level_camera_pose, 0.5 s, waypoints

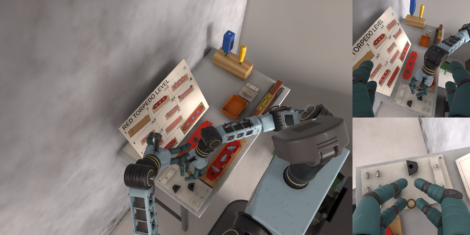R 6 1335 459, -41 83 -37, -67 0 74, 9, tips 19 -13 131, 19 12 131, -19 15 132, -19 -15 132. L -58 1024 455, 33 63 70, 93 -9 -35, 112, tips 19 66 131, 19 -66 131, -19 -66 131, -19 66 131. Base. Camera 2204, -3 88 48, 100 3 0
R501834365459583463433500574009t500500500i500500500m500500500r500500500 L486756364533563570593491465112t500500500i500500500m500500500r500500500 B500500500

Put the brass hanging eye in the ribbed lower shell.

R525836367466584457421501562010i500501500m500497500r500503500
